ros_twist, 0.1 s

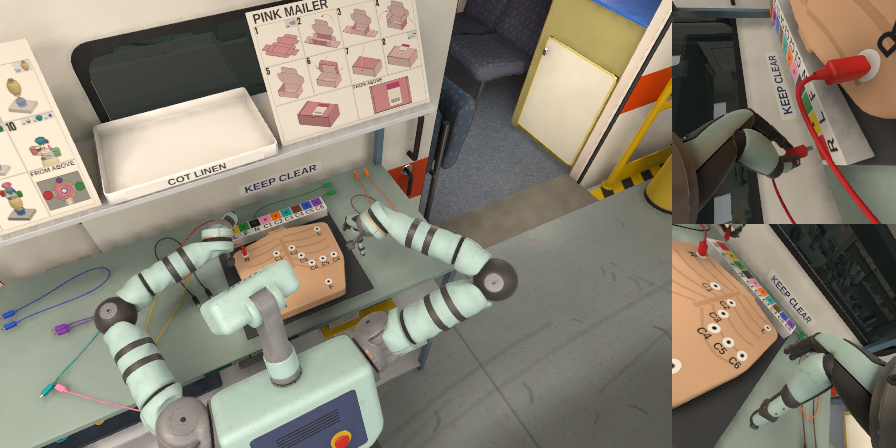R 441 -317 132, 0 0 -100, 100 0 0, 81, tips 13 -10 103, 18 89 104, 3 90 105. L 694 -1 98, 66 33 -67, -52 85 -8, 2, tips 13 -28 104, 13 -47 105, 6 -38 52. Base. Camera -223 49 1096, 58 -27 -76, -44 -90 -2

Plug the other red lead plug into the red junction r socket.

right_twist: {linear: {x: 0.000, y: 0.000, z: 0.000}, angular: {x: 0.00, y: 0.00, z: 0.00}}
right_gripper: {position: 0.081}
right_thumb: {thumb_x: 0.000, thumb_y: 0.000, thumb_z: 0.000}
right_index: {index_x: 0.000, index_y: 0.000, index_z: 0.000}
right_middle: {middle_x: 0.000, middle_y: 0.000, middle_z: 0.000}
left_twist: {linear: {x: 0.001, y: 0.013, z: -0.034}, angular: {x: 0.39, y: -0.20, z: 0.00}}
left_gripper: {position: 0.000}
left_thumb: {thumb_x: 0.000, thumb_y: 0.000, thumb_z: 0.000}
left_index: {index_x: 0.000, index_y: 0.000, index_z: 0.000}
left_middle: {middle_x: 0.000, middle_y: 0.000, middle_z: 0.000}
cmd_vel: {linear: {x: 0.000, y: 0.000}, angular: {z: 0.00}}
